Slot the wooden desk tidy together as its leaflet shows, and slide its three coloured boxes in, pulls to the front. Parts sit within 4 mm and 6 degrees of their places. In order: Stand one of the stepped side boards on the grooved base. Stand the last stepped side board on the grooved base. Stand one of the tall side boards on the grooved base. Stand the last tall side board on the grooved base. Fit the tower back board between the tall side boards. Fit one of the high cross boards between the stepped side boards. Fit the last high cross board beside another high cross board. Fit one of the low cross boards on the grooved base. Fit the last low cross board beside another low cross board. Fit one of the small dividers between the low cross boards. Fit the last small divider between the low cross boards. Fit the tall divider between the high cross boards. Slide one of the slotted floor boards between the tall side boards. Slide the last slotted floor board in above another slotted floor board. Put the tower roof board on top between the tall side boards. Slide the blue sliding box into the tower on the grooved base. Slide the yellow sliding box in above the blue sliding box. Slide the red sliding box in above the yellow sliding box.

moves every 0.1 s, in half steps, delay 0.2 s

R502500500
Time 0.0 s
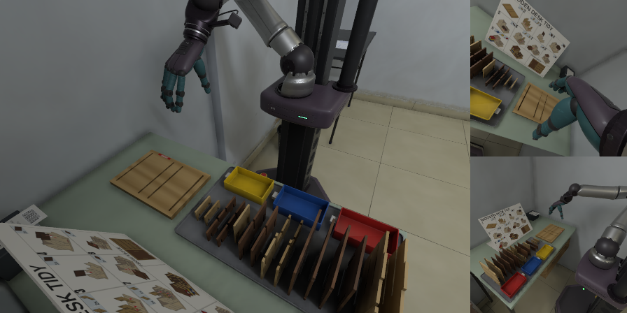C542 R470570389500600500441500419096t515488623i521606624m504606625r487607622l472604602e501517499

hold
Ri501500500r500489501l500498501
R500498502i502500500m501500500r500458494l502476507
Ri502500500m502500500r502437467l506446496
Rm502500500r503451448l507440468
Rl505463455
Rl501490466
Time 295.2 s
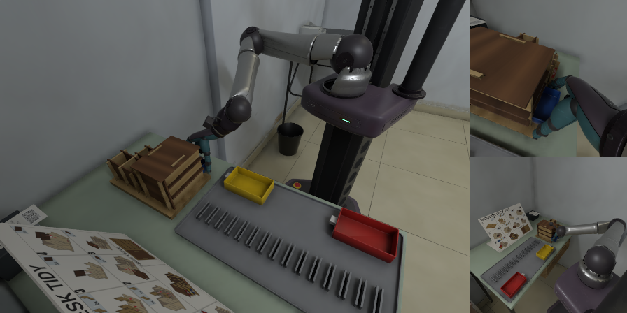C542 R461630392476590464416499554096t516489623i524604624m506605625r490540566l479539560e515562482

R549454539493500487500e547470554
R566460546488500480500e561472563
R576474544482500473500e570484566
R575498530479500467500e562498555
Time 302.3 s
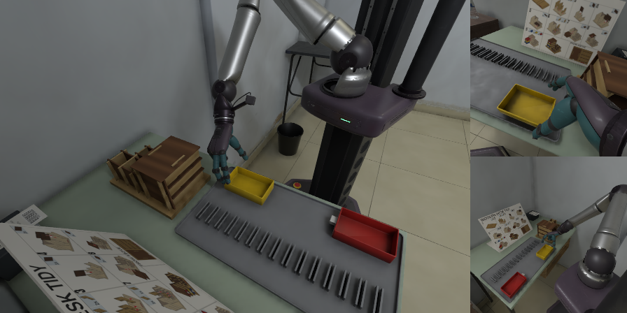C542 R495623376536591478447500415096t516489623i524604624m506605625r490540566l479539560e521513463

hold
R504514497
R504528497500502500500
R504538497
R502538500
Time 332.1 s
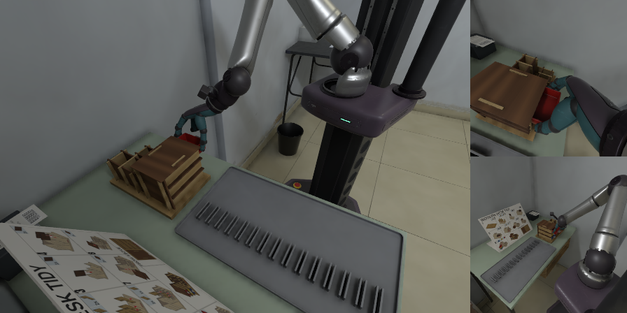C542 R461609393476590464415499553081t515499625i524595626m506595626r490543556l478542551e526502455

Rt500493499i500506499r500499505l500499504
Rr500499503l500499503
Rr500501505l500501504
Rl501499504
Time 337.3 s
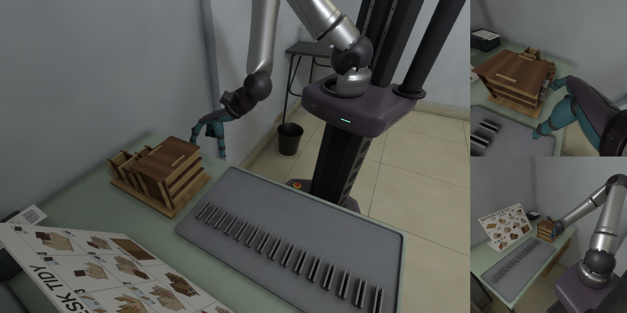C542 R474610387476590465415498553096t515489623i524604625m506605626r490540566l479539559e525502452

R530496537
R554484555
R575470559e573450530
R591456549e596436520
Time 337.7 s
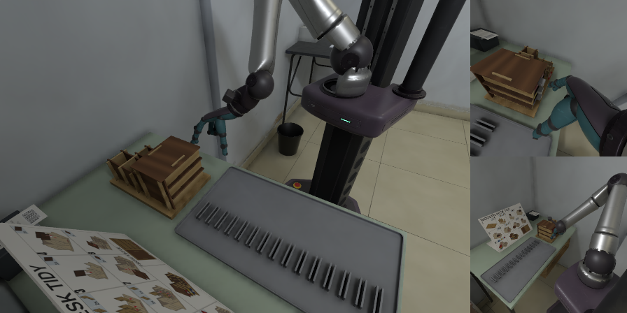C542 R478610392476590465415498553096t515489623i524604625m506605626r490540566l479539559e529499454

R599444536e616424501
R600436523
R599434515500500500500
R585442510
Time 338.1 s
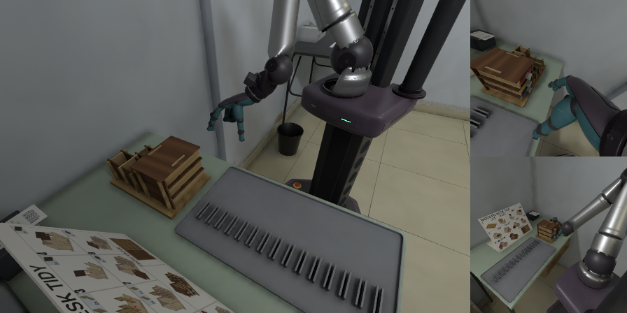C542 R493601398475590464415498553096t515489623i524604625m506605626r490540566l479539559e546487455

R569456507e672436411
R544476504e620462427
hold
hold
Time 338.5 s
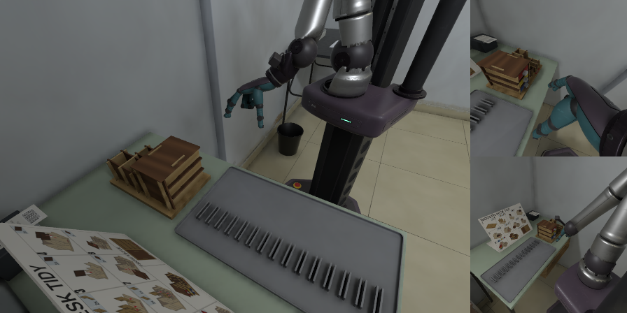C542 R505593400475590465416497553096t515489623i524604625m506605626r490540566l479539559e574475443

hold
hold
hold
hold
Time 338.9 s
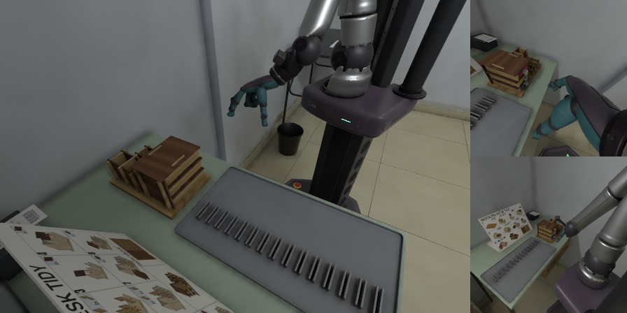C542 R506593400475590465415498553096t515489623i524604625m506605626r490540566l479539559e576475441

hold
hold
hold
hold
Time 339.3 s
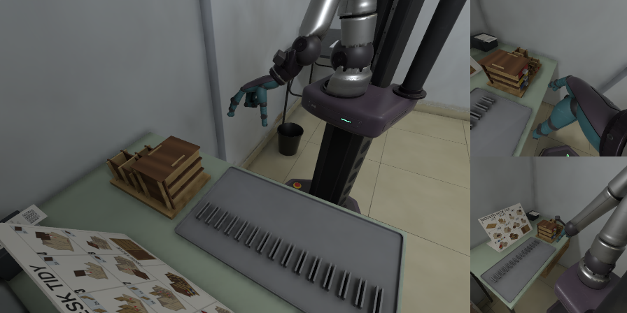C542 R506593400475590464415498553096t515489623i524604625m506605626r490540566l479539559e576475441

hold
hold
hold
hold
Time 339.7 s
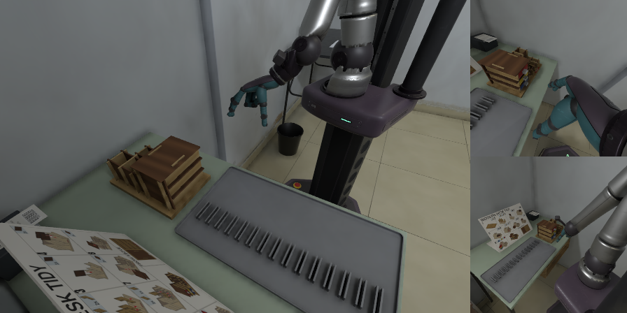C542 R506593400475590464415498553096t515489623i524604625m506605626r490540566l479539559e576475441

done
